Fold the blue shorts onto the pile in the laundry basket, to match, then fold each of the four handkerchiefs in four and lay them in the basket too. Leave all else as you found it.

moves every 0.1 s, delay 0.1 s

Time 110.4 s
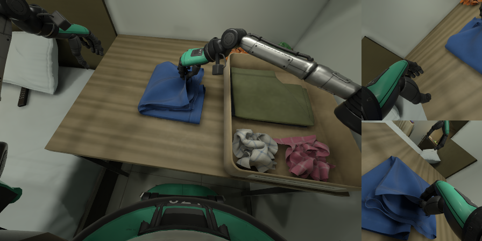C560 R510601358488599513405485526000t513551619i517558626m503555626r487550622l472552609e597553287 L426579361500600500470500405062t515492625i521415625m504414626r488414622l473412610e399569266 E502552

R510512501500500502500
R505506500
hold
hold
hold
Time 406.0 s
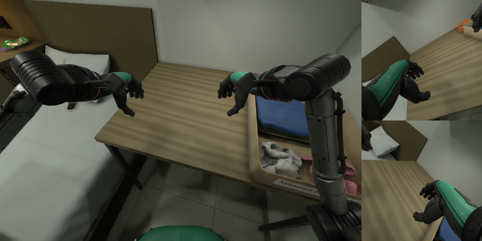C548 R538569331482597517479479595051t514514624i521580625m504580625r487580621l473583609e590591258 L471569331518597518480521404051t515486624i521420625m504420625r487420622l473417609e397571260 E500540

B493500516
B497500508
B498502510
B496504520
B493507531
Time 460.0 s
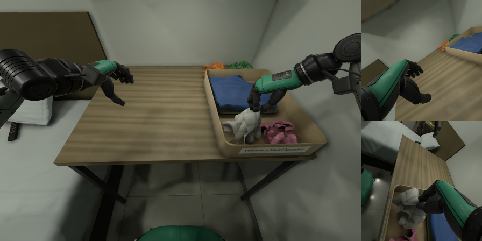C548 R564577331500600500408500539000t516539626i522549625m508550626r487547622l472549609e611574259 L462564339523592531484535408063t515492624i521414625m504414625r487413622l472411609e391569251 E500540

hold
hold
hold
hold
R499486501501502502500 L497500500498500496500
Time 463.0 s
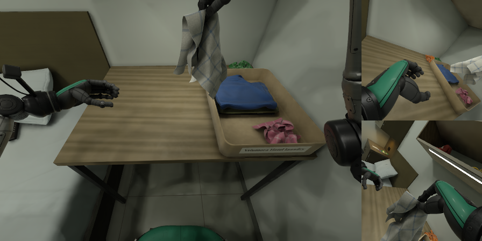C548 R515515345461585535436448556000t516539626i522549625m508550626r487547622l472549609e593556288 L449570340594534503503502400052t515487624i521420625m504419625r487418622l473417609e401585235 E500540

R483490504 L497502500498500493500
R494496501501501502500
hold
hold
hold
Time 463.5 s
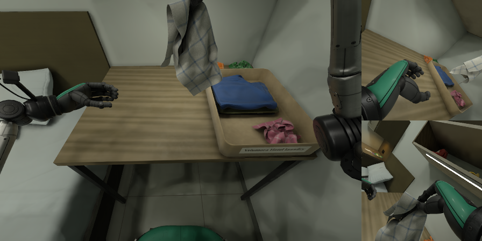C548 R509512347458582539440443556000t516539626i522549625m508550626r487547622l472549609e588555291 L448571340597526503503500400052t515486624i521420625m504419625r487418622l473417609e403587234 E500540

R500500500 E500496
E500478
E500454
E500437
E500441
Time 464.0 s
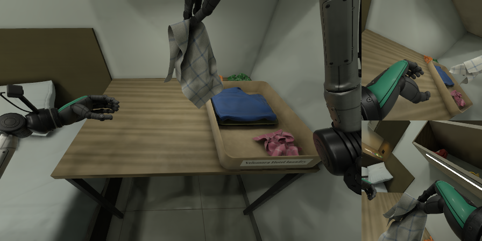C542 R509514345458582539440443556000t516539626i522549625m508550626r487547622l472549609e588557290 L448573339597526503503500400052t515486624i521420625m504419625r487418622l473417609e403589233 E500534

hold
hold
hold
hold
hold
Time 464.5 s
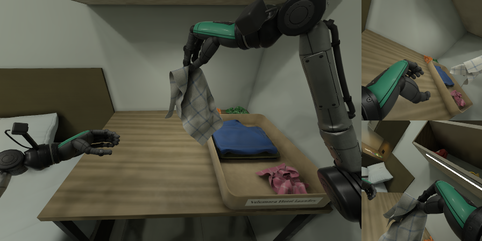C532 R509518344458582539440443556000t516539626i522549625m508550626r487547622l472549609e588560288 L448577337597526503503500400052t515486624i521420625m504419625r487418622l473417609e403593231 E500524

hold
hold
hold
hold
hold
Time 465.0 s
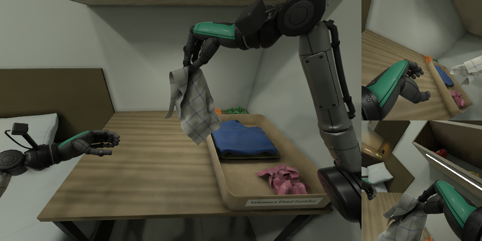C532 R509518344458582539440443556000t516539626i522549625m508550626r487547622l472549609e588560288 L448577337597526503503500400052t515486624i521420625m504419625r487418622l473417609e403593231 E500524

hold
hold
hold
hold
hold
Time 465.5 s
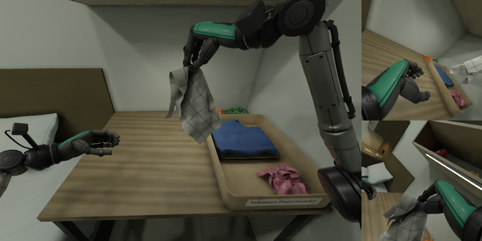C532 R509518344458582539440443556000t516539626i522549625m508550626r487547622l472549609e588560288 L448577337597526503503500400052t515486624i521420625m504419625r487418622l473417609e403593231 E500524

hold
hold
hold
hold
hold
hold
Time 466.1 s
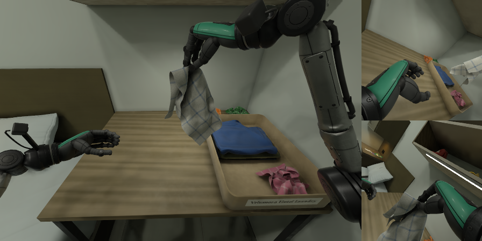C532 R509518344458582539440443556000t516539626i522549625m508550626r487547622l472549609e588560288 L448577337597526503503500400052t515486624i521420625m504419625r487418622l473417609e403593231 E500524

hold
hold
hold
R499501502501504500500 L507495503501498498500t500498500i500501500r500502500l499501500
R498502504501508500500 L514490506501496497500t500493500i500504500m500502500r500503500l499502500
R497503504500510500500 L517487507501495496500t500499500i500501500m500501500
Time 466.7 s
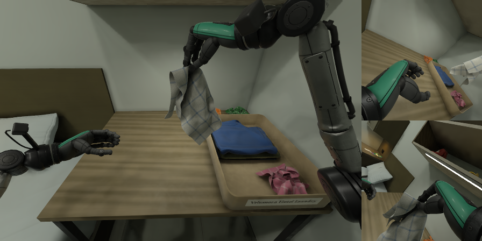C532 R509518344459582540441443557000t516539626i522549625m508550626r487547622l472549609e588560288 L449576338597525504504500400052t515486624i521420625m504419625r487419622l473418609e403593231 E500524

R497503504500510500500 L516488507501494496500t500493499i500504500m500503500r500502499l500502500
R497503504500510500500 L516488507501494496500t500501500i500501500
R497502504500510500500 L516488507501494496500i500502500r500502500l500502500
R497502504500510500500 L516487507501495496500t500502500m500502500l500501500
R497503504500511500500 L516487507501495496500t500499500i500501500m500502500r500502500l500502500
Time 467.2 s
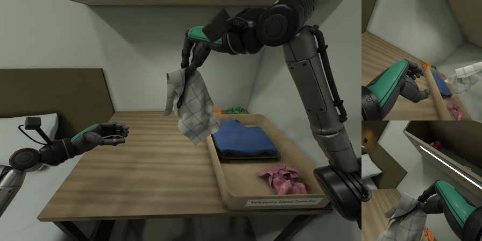C532 R507520347467582546452443567000t516539626i522549625m508550626r487547622l472549609e586560289 L457570342597518514514501401044t515482624i521423625m504422625r487422621l472420609e406595232 E500524

R497503504500510500500 L516488507501494496500t500496500i500501500m500501500l500501500
R497503505501510500500 L516488507501494496500t500498500i500502500m500502500r500502500l500502500
R498503505501510500500 L516488508501495496500t500497500i500502500
R497503504500510500500 L517488508500495496500t501492499i500505500m500503500r500502500l500502500
R497503504500510500500 L517488507500494496500t500499500i500501500m499500500
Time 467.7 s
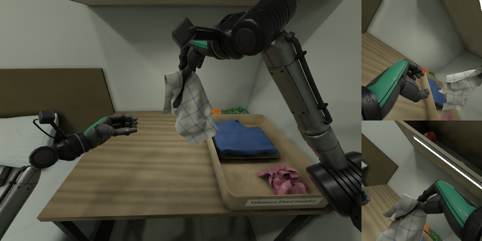C532 R506521350476582552466443574000t516539626i522549625m508550626r487547622l472549609e583559291 L466563346597511523523501403040t515480624i521425625m504425625r488425622l472423609e409597236 E500524

R497503505500510500500 L516487507501494496500t500495499i500503500m500502500r500502500l500502500
R497502505500510500500 L516487507501495496500t499503500i500499500
R497502504500510500500 L516488507501495496500t500502500i500501500m500503500r500502500l500502500
R497503504500510500500 L516489507501494496500t500499500i500501500m500501500
R497503504500510500500 L515489507501495497500t500501500i500501500m500501500
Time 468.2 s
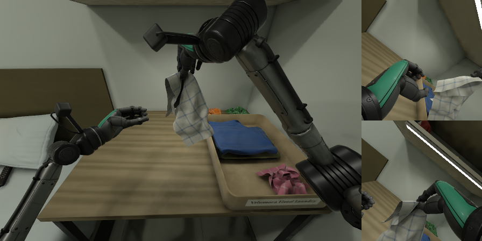C532 R505523352486582555480443580000t516539626i522550625m508550626r487547622l472549609e578557293 L475556351595503532533500405034t515477624i521428625m504427625r488427622l472425609e417600241 E500524

R498502503 L510492504500497498500t500497500i500501500
Lt500502500
hold
hold
Li500499500
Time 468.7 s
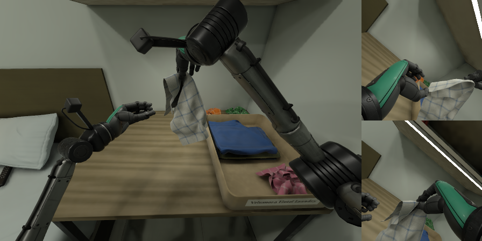C532 R504524354491582556487443581000t516539626i522550625m508550626r487547622l472549609e575556294 L479553353593500537537500407033t515477624i521429625m504428625r488428622l472426609e424603244 E500524

hold
hold
hold
hold
hold
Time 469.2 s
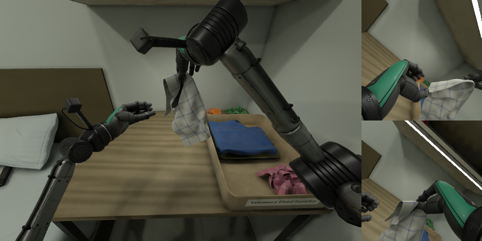C532 R504524354491582556487443581000t516539626i522550625m508550626r487547622l472549609e575556293 L479553353593500537537500407035t515478624i521428625m504428625r488428622l472426609e424603244 E500524

hold
hold
hold
hold
hold
hold
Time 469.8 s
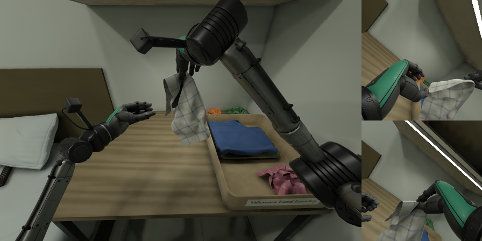C532 R504524354491582556487443581000t516539626i522550625m508550626r487547622l472549609e575556294 L479553353593500537537500407035t515478624i521428625m504428625r488428622l472426609e424603244 E500524

hold
hold
hold
hold
hold
hold
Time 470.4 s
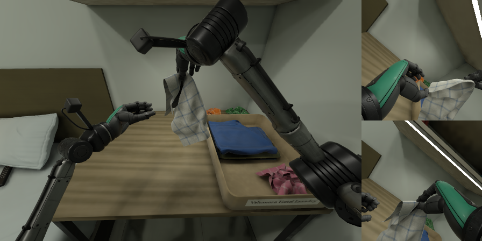C532 R504524354491582556487443581000t516539626i522550625m508550626r487547622l472549609e575556294 L479553353593500537537500407035t515478624i521428625m504428625r488428622l472426609e424603244 E500524

hold
L503500497500495500500
L506499495500490500500
R501499499 L507498494500488500500
L507498494500488500500e529509489
L507499494500488500500e524506490
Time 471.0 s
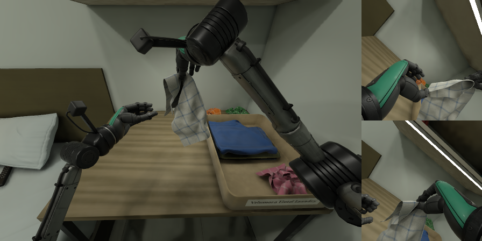C532 R504524354491582556487443581000t516539626i522550625m508550626r487547622l472549609e575556294 L480553351588500547547500412035t515478624i521428625m504428625r488428622l472426609e433606241 E500524

L507499493501488500500e521505490
L507498493501488500500e521505491
L507498494500488500500e522504493
L508498494500488500500e522502494
L508499495500489500500e519501495
